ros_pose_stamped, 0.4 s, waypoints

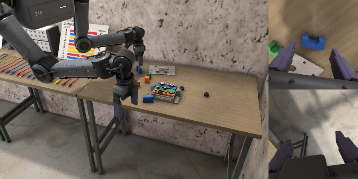R 564 -81 219, 0 0 -100, 0 -100 0, 94. L 201 519 84, 0 0 -100, -80 60 0, 75. Base. Camera 1020 -637 775, -50 67 -55, 81 59 -3
right_pose: {position: {x: 0.5644, y: -0.0808, z: 0.2193}, orientation: {x: 1.000, y: 0.000, z: 0.000, w: 0.000}}
right_gripper: {position: 0.0940}
left_pose: {position: {x: 0.2013, y: 0.5193, z: 0.0844}, orientation: {x: -0.448, y: 0.894, z: -0.001, w: 0.001}}
left_gripper: {position: 0.0750}
base: {forward: 0.0000, left: 0.0000, turn_left: 0.000}

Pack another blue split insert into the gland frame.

right_pose: {position: {x: 0.5647, y: -0.0807, z: 0.2196}, orientation: {x: 1.000, y: 0.000, z: 0.000, w: 0.000}}
left_pose: {position: {x: 0.2026, y: 0.5203, z: 0.0478}, orientation: {x: -0.449, y: 0.894, z: -0.001, w: 0.000}}
base: {forward: -0.0001, left: 0.0002, turn_left: 0.000}
